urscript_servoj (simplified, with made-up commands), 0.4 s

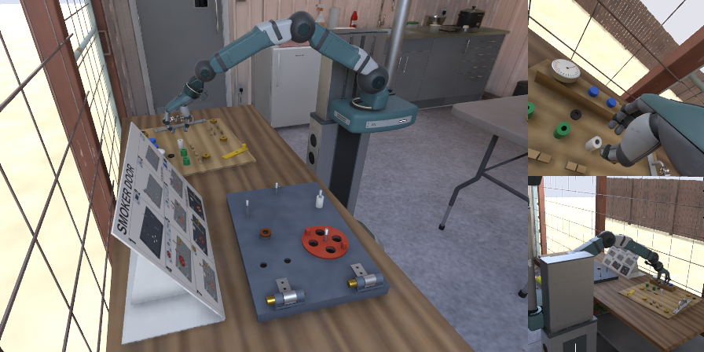R joints 102 52 66 24 0, -74 -722 86, 0 0 -100, -20 -98 0, 28, tips 15 25 125, 24 68 125, 6 69 125. Torso joints 631. Base. Camera 1078 -796 581, -80 29 -53, 33 94 1
servoj([1.7748, 0.9137, 1.1588, 0.4213, 0.0020])
rq_move(180)
set_thumb([0.015, 0.025, 0.125])
set_index([0.024, 0.068, 0.125])
set_middle([0.006, 0.069, 0.125])
set_torso([0.631])
set_base([0.000, 0.000, 0.0000])

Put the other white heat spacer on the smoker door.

servoj([1.7694, 0.9794, 1.1701, 0.3434, -0.0006])
rq_move(181)
set_index([0.023, 0.068, 0.125])
set_base([0.000, 0.000, -0.0004])
